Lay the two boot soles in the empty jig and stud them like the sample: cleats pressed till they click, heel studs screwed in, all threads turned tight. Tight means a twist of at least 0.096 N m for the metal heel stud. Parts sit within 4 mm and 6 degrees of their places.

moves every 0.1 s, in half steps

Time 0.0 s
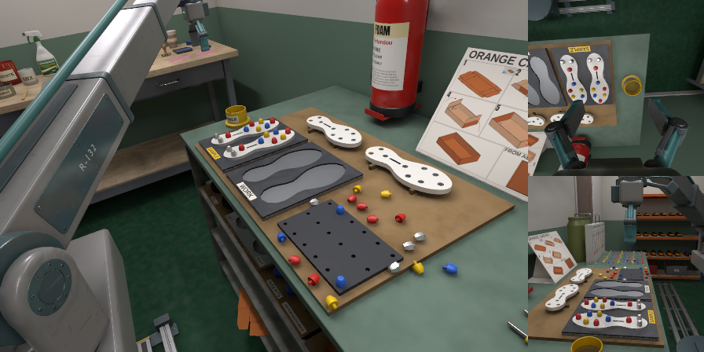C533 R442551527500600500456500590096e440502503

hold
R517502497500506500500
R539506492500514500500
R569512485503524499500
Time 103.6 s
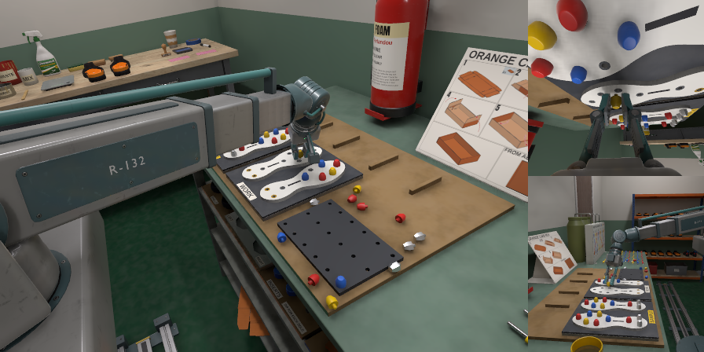C533 R511614453491587549402501481017e500561407

hold
hold
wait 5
R497504501
R497508501
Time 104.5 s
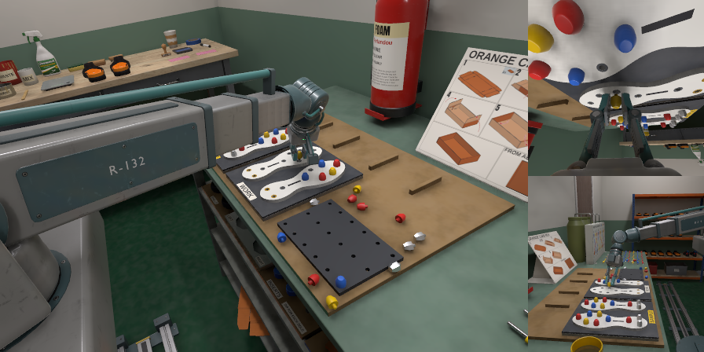C533 R511615453491587549402501481017e500561406

R497510501
R500510500
R500510500
R500510500
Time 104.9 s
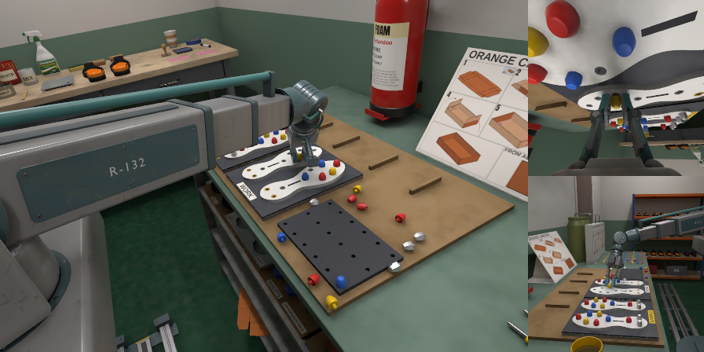C533 R510617453491587549402501481017e500562407

hold
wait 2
R500502500500500500510
R500502500500500500509
hold
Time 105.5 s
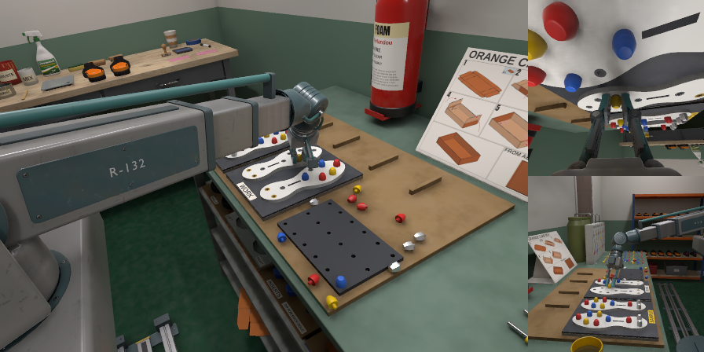C533 R510617453491587549402500481017e500563406

hold
hold
hold
R499498502493500500500
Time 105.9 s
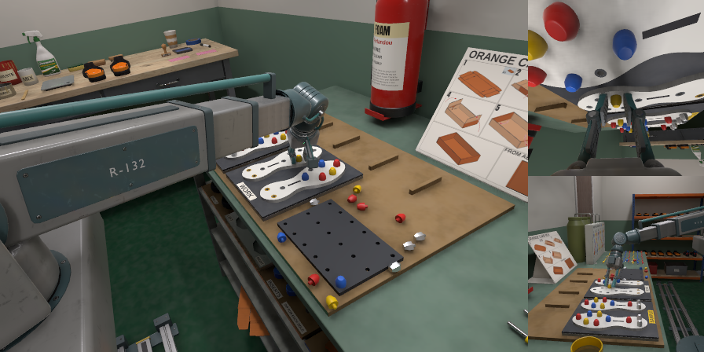C533 R511617453491587549402500481026e500563406

R498490503478500497500
R498484506466500494500
R498478506459500493500
R500476507458500492500
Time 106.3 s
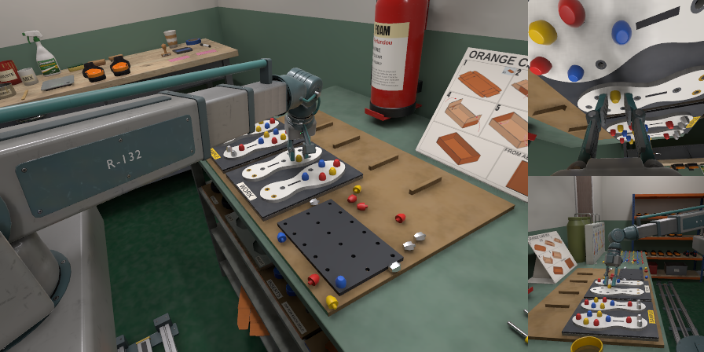C533 R510614454493595531402500481027e499558415

R501478506458500492500
R500482507458500492474
R498492506458500492500
R498498506464500493500
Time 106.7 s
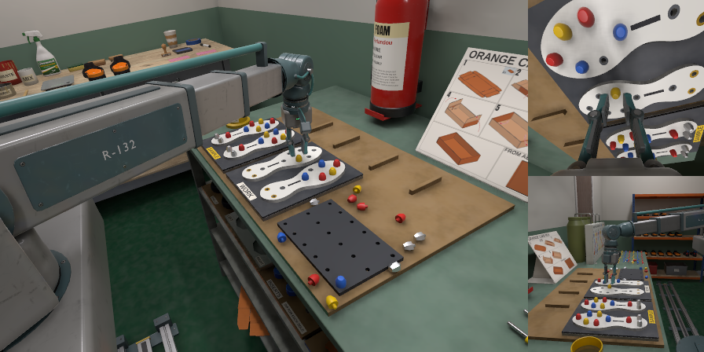C533 R510612455498600507402500481018e497553429

hold
R500504500
R501508498
R500514500
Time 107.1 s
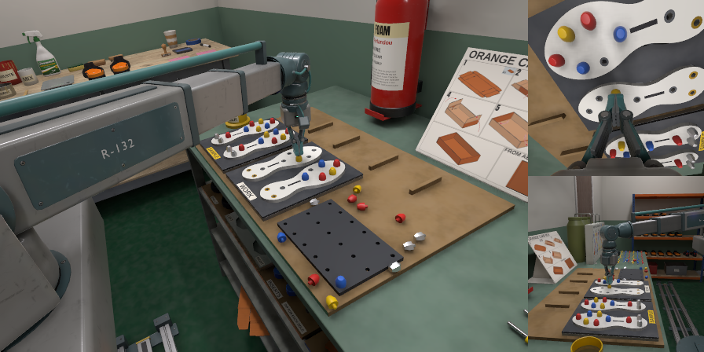C533 R510613455500600500402500481000e497553434

R500518500
R500520500
R500520500
R500526500
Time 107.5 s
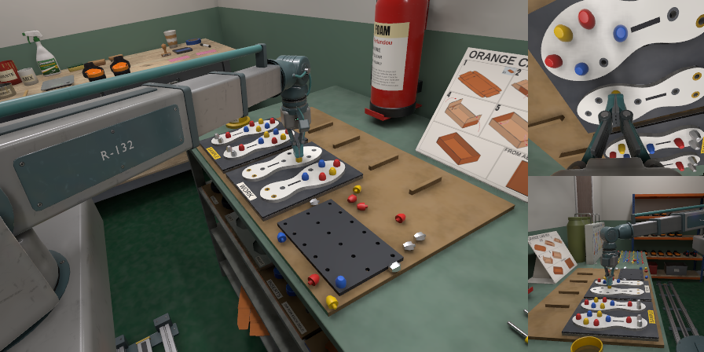C533 R510614455500600501402500481000e497555434

R500530500
R500532500
hold
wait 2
R500514500
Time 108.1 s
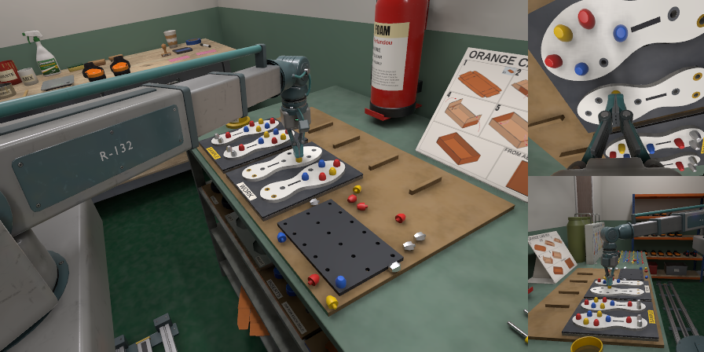C533 R510614455500600501402500481000e497555434

R500496500499500502526
R500476500
R500456500499500502500
R500438500
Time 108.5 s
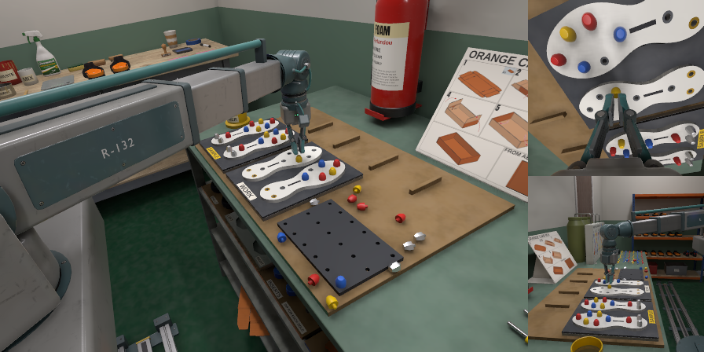C533 R510610455499600500402499481012e497552434

R500438500497500501500
R502450501
R500462500500500500500
R500478500
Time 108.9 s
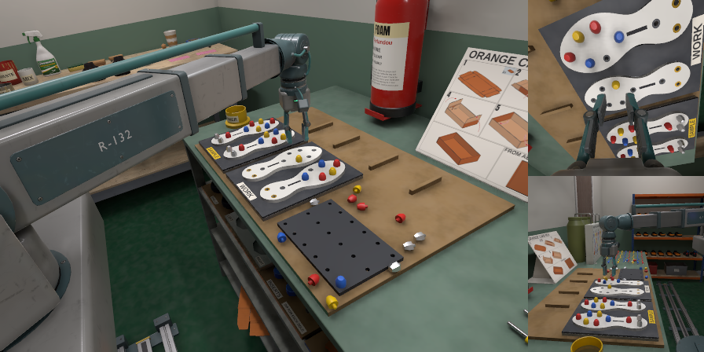C533 R510602455499600500402499481032e497544434

hold
hold
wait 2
B500503495
B500509486
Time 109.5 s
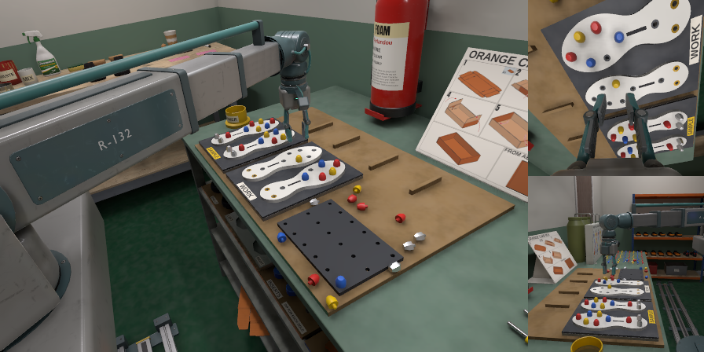C533 R511600455499600500402499481032e498543434

B500516475
B499522466
B498528457
B497533448
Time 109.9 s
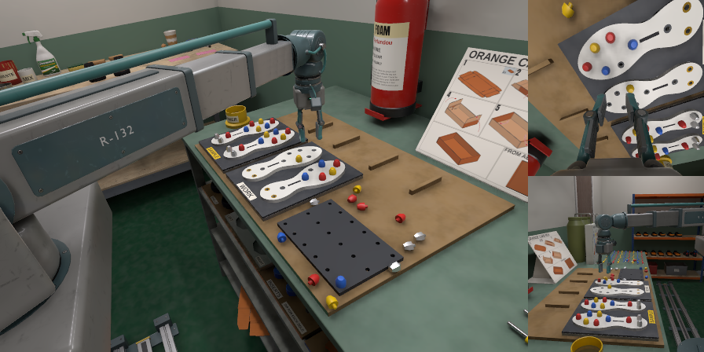C533 R521600452499600500400499491032e506543432

B495539440
B493544434
B490548429
B487550424
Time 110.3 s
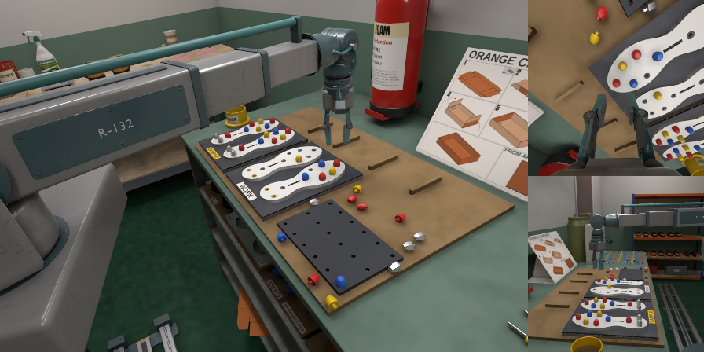C533 R535601444499600500400499507032e519543426

B483551421
B479552419
B477551419
B474549420
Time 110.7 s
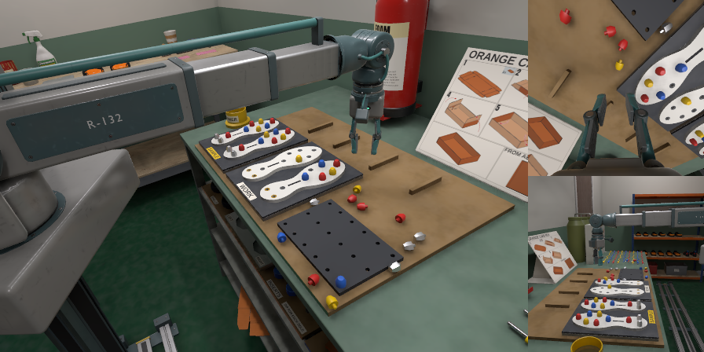C533 R550600425499600501406499534032e528543414

B472545423
B471541426
B471536431
B472531436
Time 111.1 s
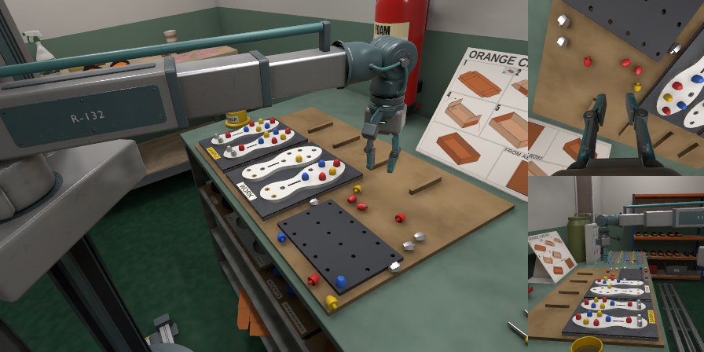C533 R553601405499600501416499554032e529543399

B474526443
B477521451
B481516460
B485512470
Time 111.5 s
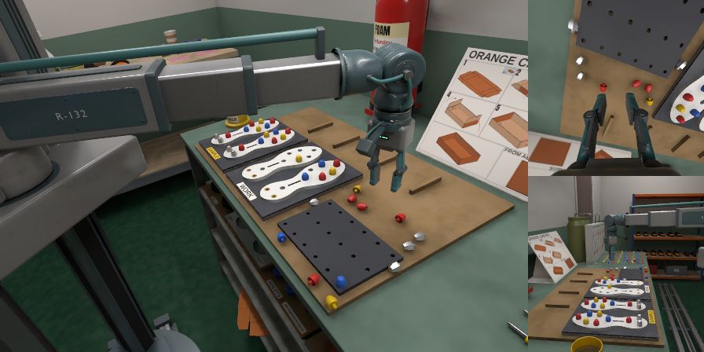C533 R550601391499600501424499565032e525543387

B490508480
B495504490
hold
hold
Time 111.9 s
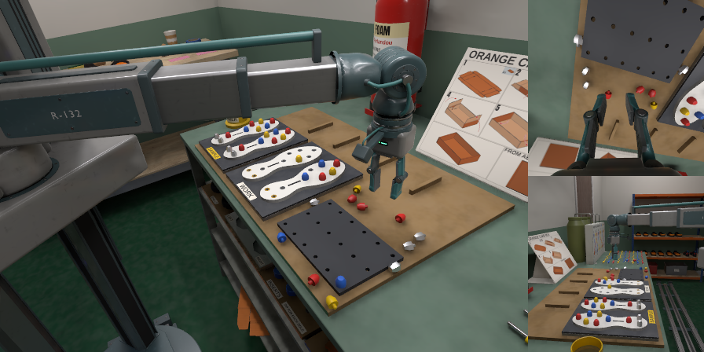C533 R549601386500600501428499569032e524543384

hold
hold
R488500482502492501500
R475500465503484499500
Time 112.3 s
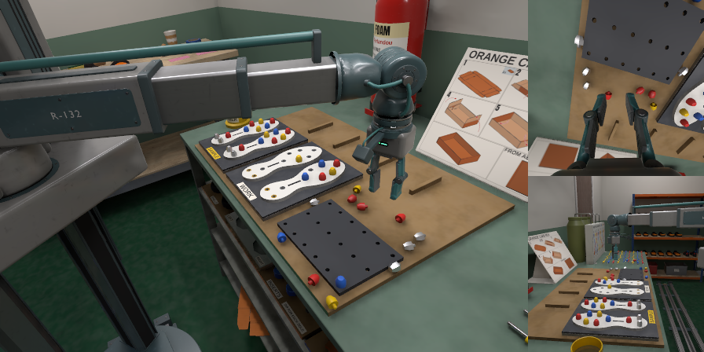C533 R548601384499600501426499567032e524543384

R462502449504474501500
R456502443504464501500
R454504439507458500500
R455504437507456500500
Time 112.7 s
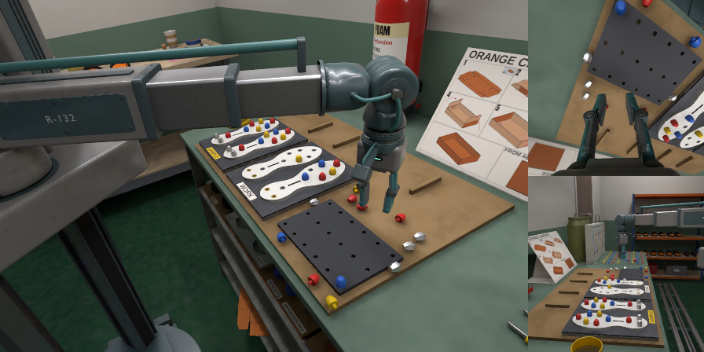C533 R540601375499600504414497550032e517543374

R455504437507456500500
R455506437507456500500
R455508437508456498500
R453510436508456498500
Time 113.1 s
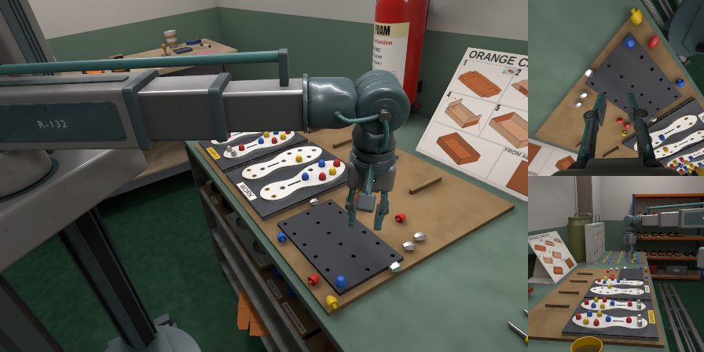C533 R534602365498600508404495529032e510544363

R453510436508456495500
R453512436508456495500
R453516436509456497500
R453518436509456497500
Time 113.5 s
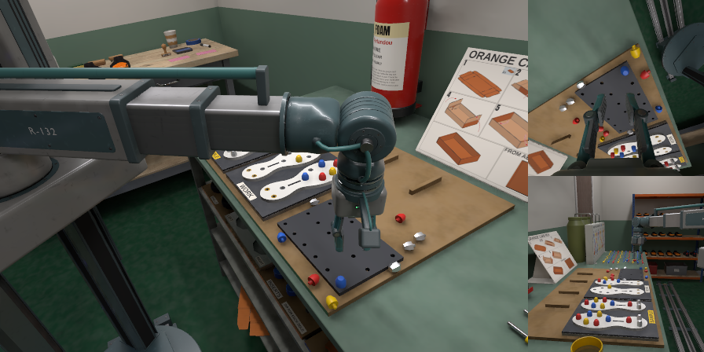C533 R525604353497599513400497500032e503546351

R454522439509456497500
R456526440509456497500
R458534444509456497500
R464542453511460498500
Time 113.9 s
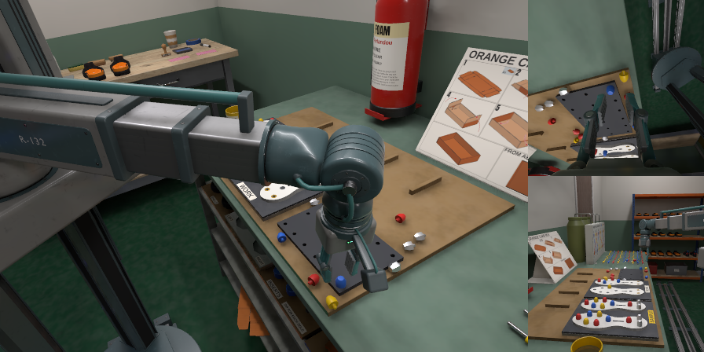C533 R517609342495598518404500474032e497550340

R476542468509472501500
R486536481
R494524491501496503500
hold
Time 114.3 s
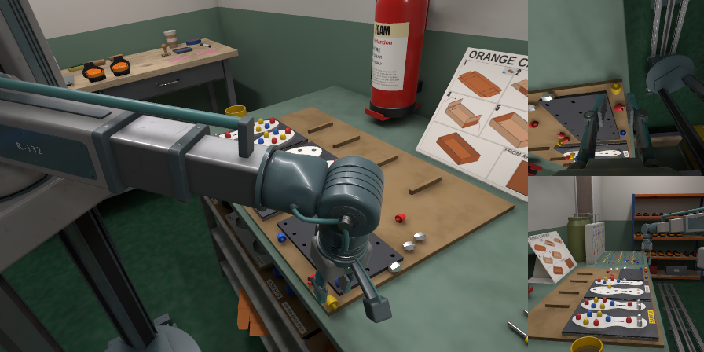C533 R514615339493597521406500465032e495556335

hold
hold
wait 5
R501504498489500495500
R501510498477500492500
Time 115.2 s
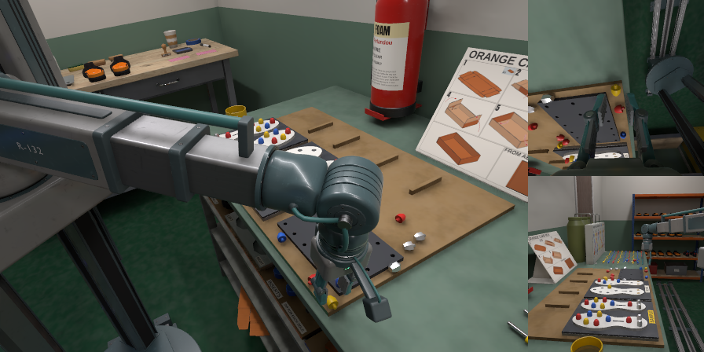C533 R515616339494598518406500465032e495556336

R501514498469502489500
R501516498469502489500
R501520498477502492500
R501524498
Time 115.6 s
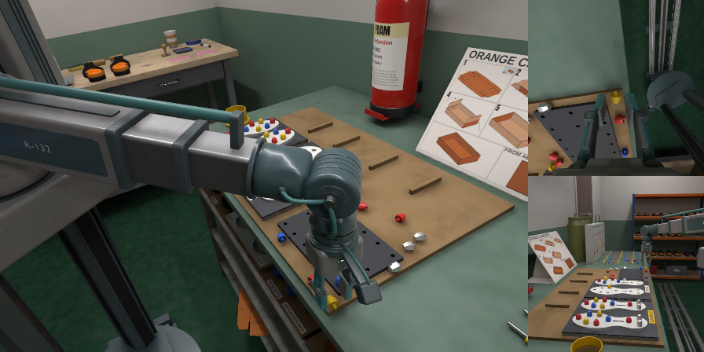C533 R515619339499600501406500466032e492557344

R500528500
R500526500
R500522500
R500516500
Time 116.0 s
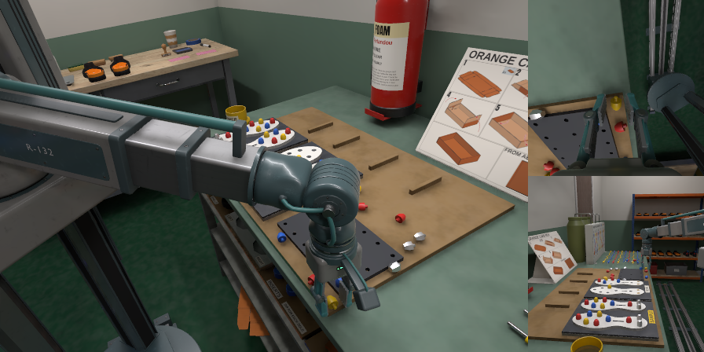C533 R515623338500600500406500466032e491561345

hold
hold
hold
R500500500500500500468
hold
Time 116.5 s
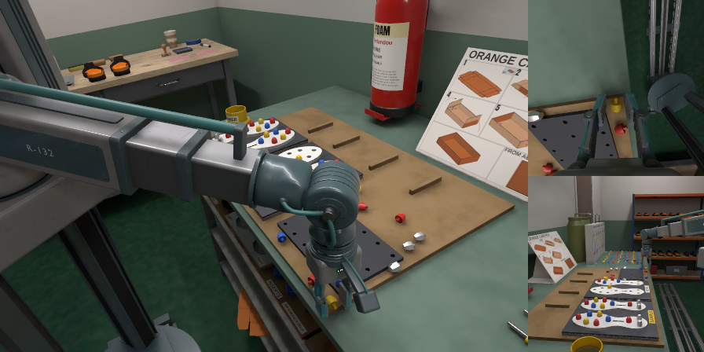C533 R515624338500600500406500466030e491562345

hold
hold
hold
hold
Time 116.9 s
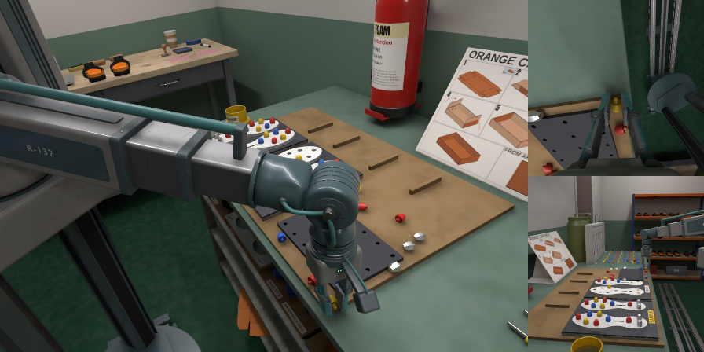C533 R515624338500600500406500466017e491562345

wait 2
R500494500
R502486501
R516470508499498497500
R535456516498498492500
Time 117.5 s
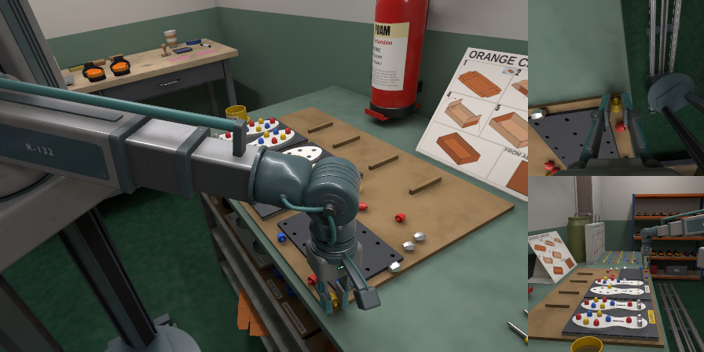C533 R515621339500600500406500466017e492560345

R566452534497498491500
R591452550499498490500
R608462566500496493500
R610470577500496493500
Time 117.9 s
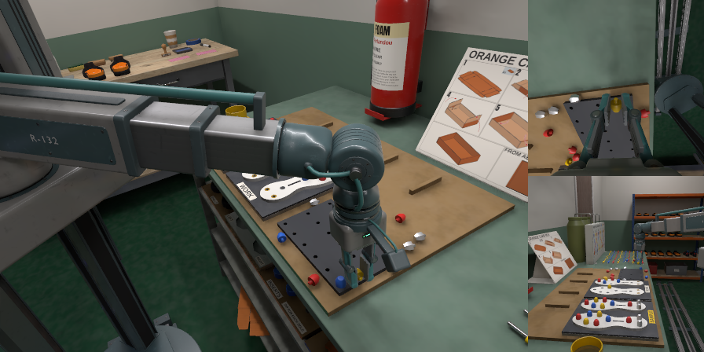C533 R529613346505600499407504464017e502553351

R603480587501494496500
R597486597
R583494607501494498500
R569504617502492501500
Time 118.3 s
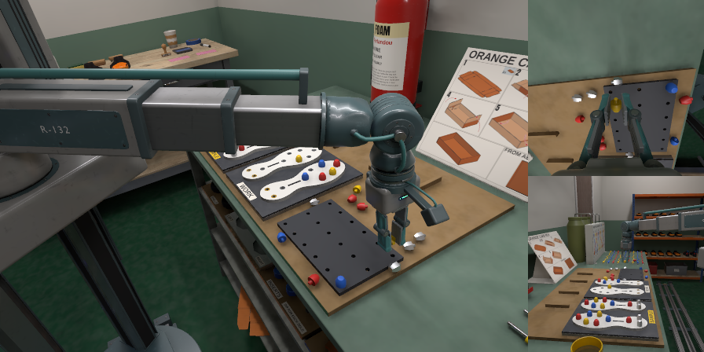C533 R546611362507600499408506462017e517551365

R545516625502492501500
R523528625502492504500
R501542613502494508500
R486552591501494510500
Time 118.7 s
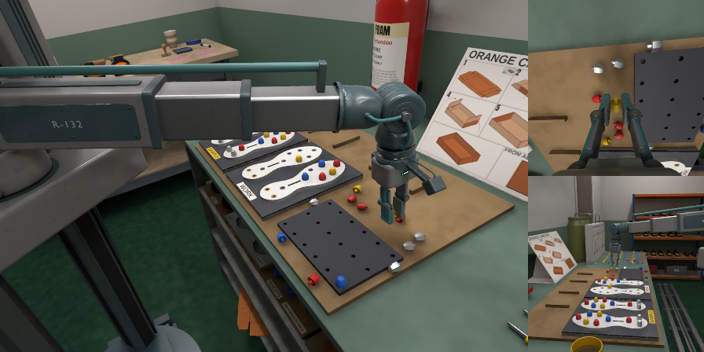C533 R552615383505600500410504457017e524555382

R483552558501496510500
R486544532
R492528512
R498518503
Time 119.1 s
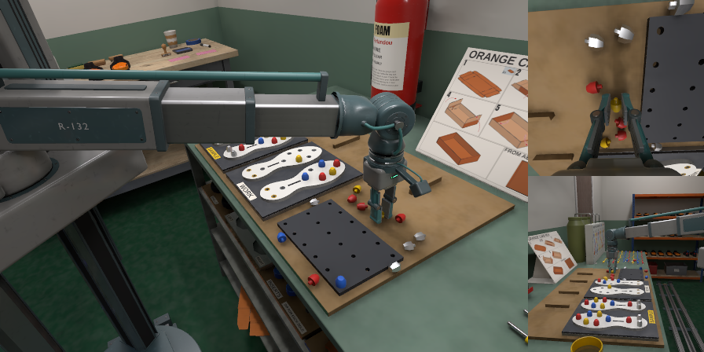C533 R550622391500600500410500456017e525562389

R500510500
R500504500499500502512
hold
hold
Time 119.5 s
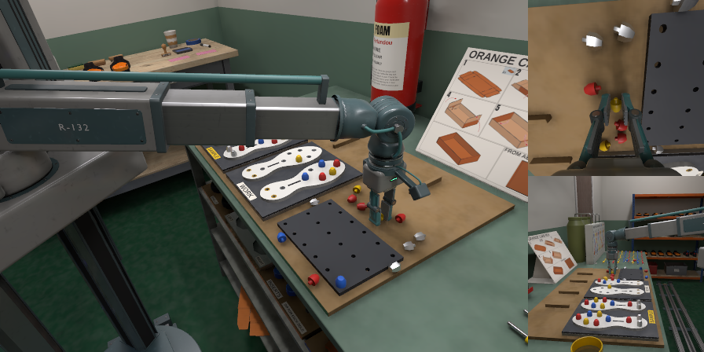C533 R549624391500600500410500456022e525563389

hold
hold
hold
R500492500
R500482500
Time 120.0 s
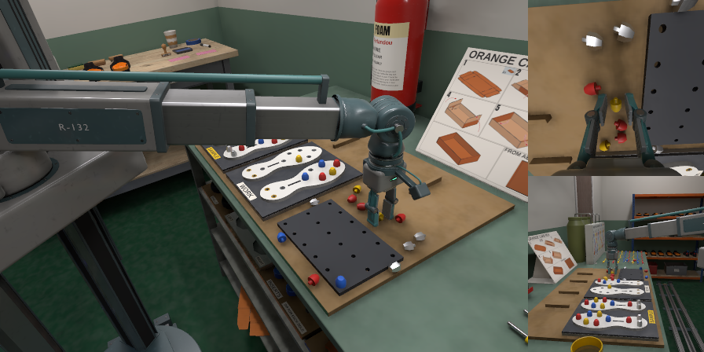C533 R549624391500600500410499456029e525562389

R500474500491502496500
R501474498481502492500
R500478500469502489500
R500484500462504489503
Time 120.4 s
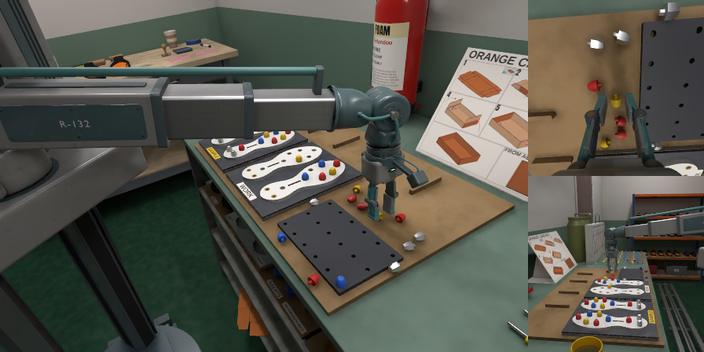C533 R549619391503600491410499457029e523559393

R500486500458504487500
R500486500457504486500
R497486501456502483500
R498486503457500482500
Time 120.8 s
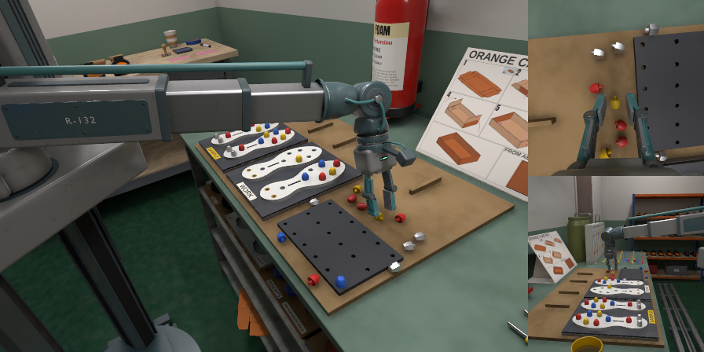C533 R549617391510593466409495460032e519560405

R498488503458500480500
R498488506459498478500
R497490508459498478500
R496492509460496477500
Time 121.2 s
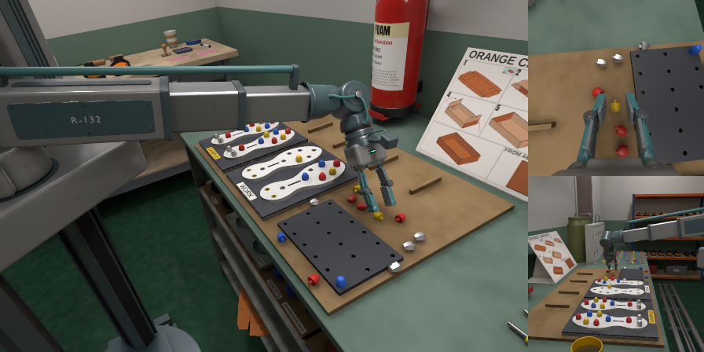C533 R549615392521580444408497460032e513564417

R496494509460494477500
R496498509463492476500
R495504511472494481500
R495510511480494490500
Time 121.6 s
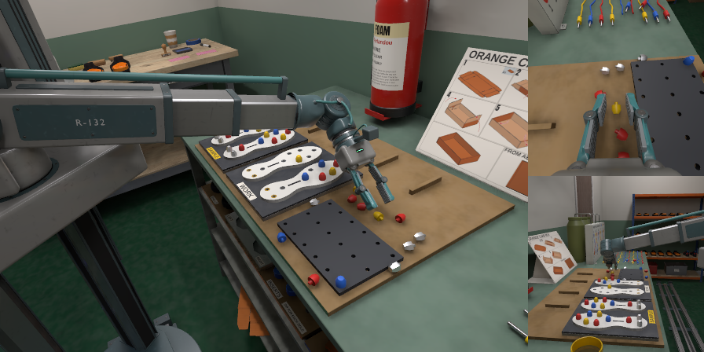C533 R548614393533563430410500457032e506572425

R496510509
hold
hold
hold
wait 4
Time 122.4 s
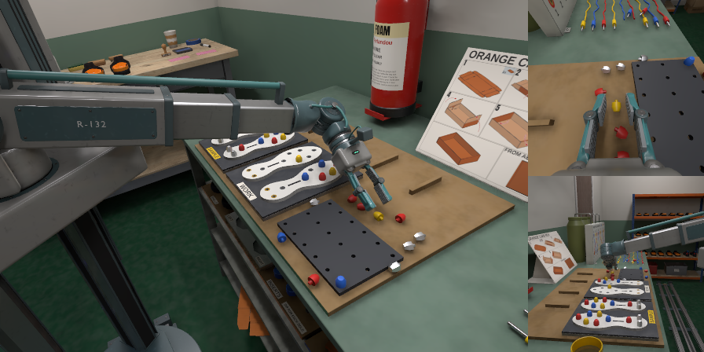C533 R548616394535559428410500456032e505575427

hold
R500518500498498499500
R500536500499494497500
R500542500
R500536500
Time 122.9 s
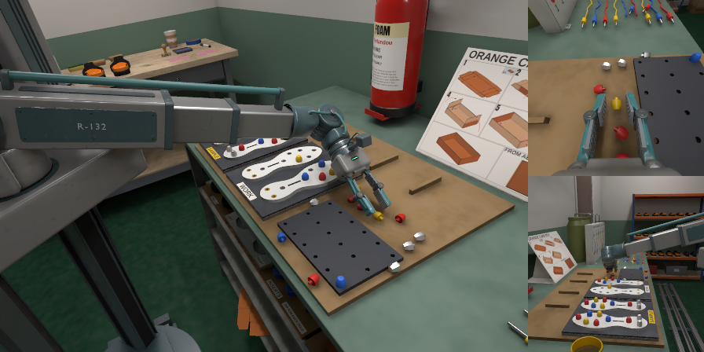C533 R548620394538559428411500454032e504579427

R498524499
R500516500
hold
R500504500
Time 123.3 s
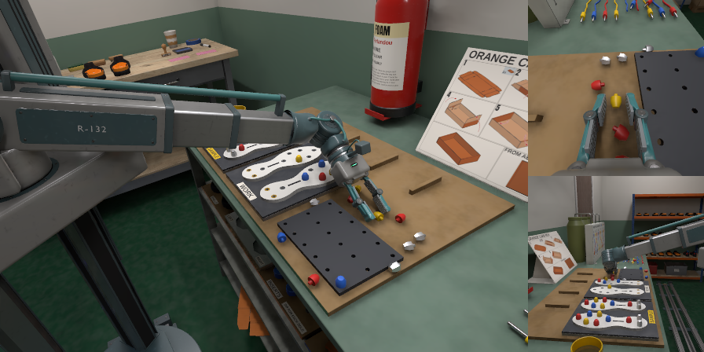C533 R547623394538559428412501453032e504582427

hold
R500502500500500500468
hold
hold
hold
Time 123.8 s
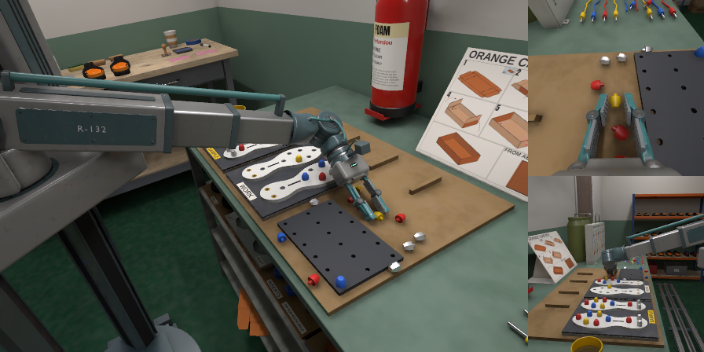C533 R547623394538558428411500454020e504582427

hold
hold
hold
hold
R502496501
